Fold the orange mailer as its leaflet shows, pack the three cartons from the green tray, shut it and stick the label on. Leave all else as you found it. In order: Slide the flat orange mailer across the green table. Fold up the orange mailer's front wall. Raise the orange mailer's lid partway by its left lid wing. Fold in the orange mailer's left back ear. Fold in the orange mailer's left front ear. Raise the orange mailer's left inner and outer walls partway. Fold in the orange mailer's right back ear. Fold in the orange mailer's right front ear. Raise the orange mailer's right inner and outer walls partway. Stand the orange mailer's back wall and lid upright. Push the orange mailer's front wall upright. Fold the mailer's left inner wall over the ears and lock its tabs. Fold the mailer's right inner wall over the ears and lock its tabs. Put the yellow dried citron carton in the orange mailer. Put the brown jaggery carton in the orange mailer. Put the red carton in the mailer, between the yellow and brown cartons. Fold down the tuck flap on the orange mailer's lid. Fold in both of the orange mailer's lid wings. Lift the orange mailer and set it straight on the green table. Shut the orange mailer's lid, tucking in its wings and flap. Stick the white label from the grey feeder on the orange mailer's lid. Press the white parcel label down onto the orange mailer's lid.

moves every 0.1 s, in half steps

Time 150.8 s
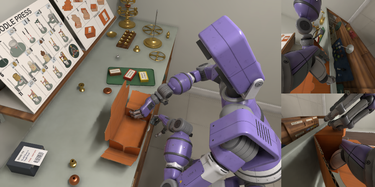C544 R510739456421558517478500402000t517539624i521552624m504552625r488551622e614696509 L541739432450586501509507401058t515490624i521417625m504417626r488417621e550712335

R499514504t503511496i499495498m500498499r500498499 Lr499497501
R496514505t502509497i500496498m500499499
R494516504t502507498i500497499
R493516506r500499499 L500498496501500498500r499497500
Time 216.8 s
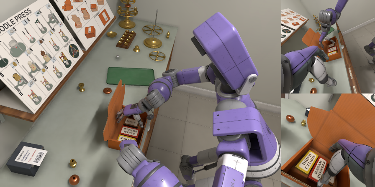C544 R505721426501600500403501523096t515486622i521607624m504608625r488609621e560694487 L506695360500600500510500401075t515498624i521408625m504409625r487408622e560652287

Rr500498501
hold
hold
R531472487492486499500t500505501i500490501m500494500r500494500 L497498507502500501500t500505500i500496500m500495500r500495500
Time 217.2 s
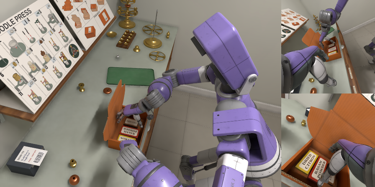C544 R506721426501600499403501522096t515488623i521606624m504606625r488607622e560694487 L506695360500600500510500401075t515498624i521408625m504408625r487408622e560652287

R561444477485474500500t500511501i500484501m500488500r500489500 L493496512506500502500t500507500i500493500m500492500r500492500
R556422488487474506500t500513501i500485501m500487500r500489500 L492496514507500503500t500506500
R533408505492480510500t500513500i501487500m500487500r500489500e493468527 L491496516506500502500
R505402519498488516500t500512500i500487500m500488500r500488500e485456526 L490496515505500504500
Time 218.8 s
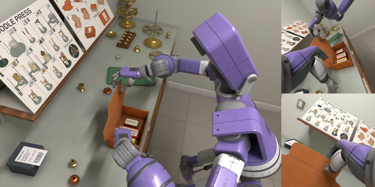C544 R488678444457590496411458521019t515531623i521564624m504566625r488565622e561679501 L499692374492598518509518402089t515505624i521401625m504401625r487401622e554657290

Rt500502501i500497501m500496501r500494500 L492494514507500505500
Ri500498501m500496501r500494500 L492496514505500504500
R501502498t500503500i500496500m500495500r500494500 L492498514506500502500
R500502500t500505500i500494500m500494500r500494500 L490496513506500502500
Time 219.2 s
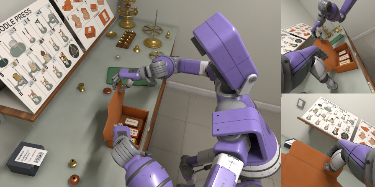C544 R488679444456590496412458521014t515532624i521561625m504560626r488558622e562680501 L497691378490597522509523403089t515505624i521401625m504401625r487401622e552658291

Rt500505500i500495500m500494500r500494500 L490494513506502502500
Rt500504500i500494500m500494500r500494500 L490494513505502504500
Rt500505500i500494500m500494500 L489494511505504504500
Rt500505500i500494500m500495500r500498499 L487492510
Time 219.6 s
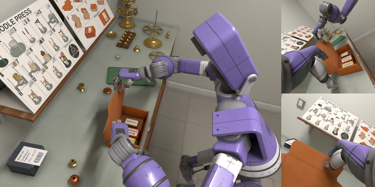C544 R488679444456590496412458521002t515536625i521554626m504553626r488552622e562680501 L494690380488596526506527404089t515505624i521401625m504401625r487401622e550660293

Rt500509497i500495498m500498498r500497499 L488494508504504501500
Rt502522491i499488494m500496497r500496498 L489494506503506503500
Rt504533483i499483490m500493495r501495498 L491492507501506503500
Rr501494497 L489492506501506503500
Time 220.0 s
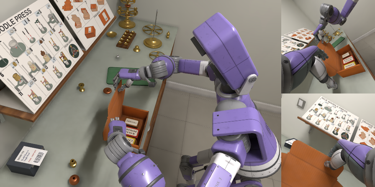C544 R488679444457590496411458521000t514539624i517552624m504552625r487552622e562680501 L492688382487595528501528404089t515505624i521401625m504401625r487400622e547661295

Rt504531484i501482492m501490495 L490492504501506503500
L490492504501506503500
Rt505530485 L490492504502506501500
L492492503502506501500
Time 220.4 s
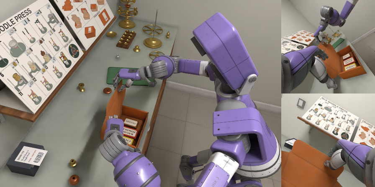C544 R488679444457590496412458521000t515540624i519552625m506551625r487551621e562680501 L490686383487595530496529405089t515505624i521401625m504401625r487400622e544662297

L490492503501506503500
L490492503501506503500
L490492504501506503500
L490492504501506503500
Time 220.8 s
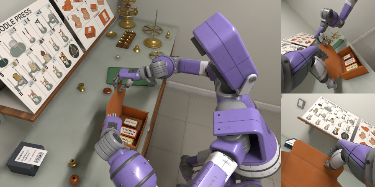C544 R488679444457590496412458521000t516540624i519552625m506551625r487551621e562680501 L487684384487594531491530405089t515505624i521401625m504401625r487400622e542663299

L490494503501506503500
L490494503502506501500
R502500501500500504500 L490492503501506503500
R507502499502500516500 L490492509500510504500
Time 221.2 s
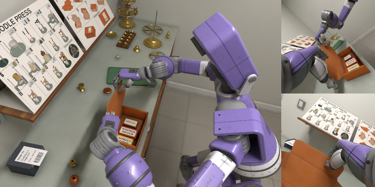C544 R488679444454589496413456520000t516539624i519552625m506551625r487551621e562681501 L485683385487594533486531406089t515505624i521401625m504401625r487401622e540664301

R512504496507502526500 L488494513499514504500
R512508496508502533500e527522513 L488494514499514504500
R510510497508500533500e532524513 L488494514498512506500
R509516499508500533500e535532510 L488494514498514506500
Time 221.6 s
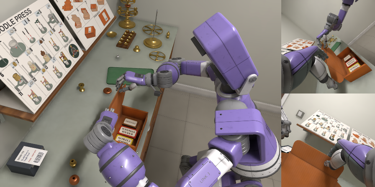C544 R490679443435576501426435518000t516539624i519553625m506551625r487551621e568685503 L482681388487593533475529408089t515505624i521401625m504401625r487400622e534664306

R507520499508500533500 L485496516498514506500e477494525
R506526500508500533500 L484496517499514504500
R504532500508502533500 L486496518499514504500
R504538500508502533500 L490500520500514504500
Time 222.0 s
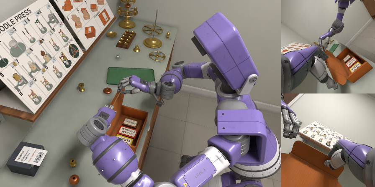C544 R491682443417555505446417513000t516541623i519553625m506552625r487551622e575692504 L480680392488593534463527411089t515505624i521401625m504401625r487400622e529664313

R504542501506500533500t503529485i500480490 L489500522500514506500
R502548501507500531500e534532496 L488500523500514506500
R499552502507502531500e527528492 L490502526499514504500
R499550502507502531500i499482491m499490495e522528487 L492506531499512504500
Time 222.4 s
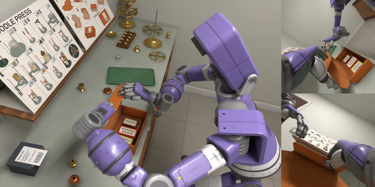C544 R492688443406532508468405508000t516540624i521552625m506552625r487552622e582699503 L478681397488593535453526415089t515505624i521401625m504401625r487400622e525664319

R499548502507500531500e517526485 L493508534500514504500
R499546502507500531500t503530485i499484493e509524482 L494510536502514505500
R497542501507500531500t503531484m500492496r501495498 L495508535502512505500
R497532503504500517500 L495506522501508503500
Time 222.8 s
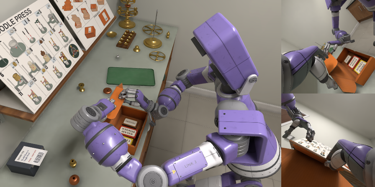C544 R492694442401508510492400501000t514539624i517552625m503553625r487553622e584704500 L477683404488592537444525421089t515505624i521401625m504401625r487400622e521665326

R497520503499500502500i501482491
hold
hold
Ri498485493m502490496 L493506508500512500500t500501500i500499500m500499500r500499500
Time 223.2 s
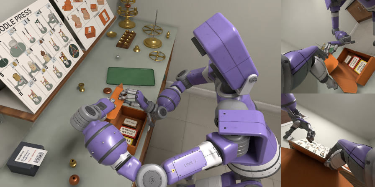C544 R492694442401506510494400501000t515539624i522551625m503553625r487553622e584704499 L477683405489592537443525422089t515505624i521401625m504401625r487400622e521665327

L486512514503526499500
L482514519505530498500
R497514501t502524489i497489495m500492496r501495498 L484518517505530498500
Rt500508498i499496499m500497499r500498499 L488534513503526497500
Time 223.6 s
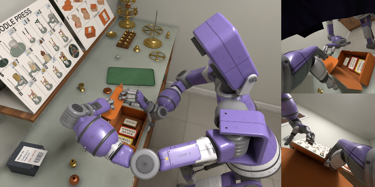C544 R492694442401506510494400501000t515539624i522552625m504553625r487553622e584704499 L474686408499591542427528437091t515506624i521400625m504400625r487400622e516664340

Rt500499500i501500500m500501500r500501500 L494552510503520499500
Rt500499500i501501500m500501500r500501500 L500556504
Rt500499499i500501499m500501499r500501500 L507548499500502500500
Rt500498499i500501499m500501499r500501499 L506528496
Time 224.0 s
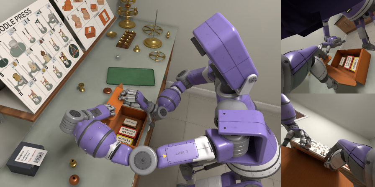C544 R492695442401508510492400502004t515536624i523554625m504556625r487555622e584705499 L475697409503590543423530443092t515506624i521400625m504399625r487400622e516668345

R500504500498500495500i500501499m500502499r500502499
R519500497496504483500t500492500i500509500m500509500r500512500
R536496495494508472500t500485500i499514500m500514500r501510500 Li500501501m500502501
R533488498495506465500t500484501i499516501m500514501r501511500
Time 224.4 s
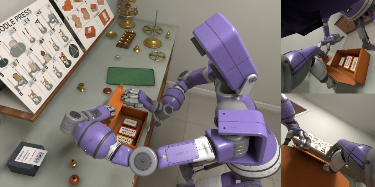C544 R498695442404523512477403506027t515525624i523566625m504567625r487566622e587705500 L475697409503590544423530443093t515506624i521399625m505398625r487400622e516668345

R520480504495502464500t500498501i499503501m500501501r500502500e505484519 Lm499503501
R506474507497496464500t500499500i499503500m500502500r500505500e492472525
R499472508497494464500t500495500i499507500m500507500r500509500e486468524
R496472509497494464500t500487500i499514500m500514500r500512500e479464524 Lm499503500
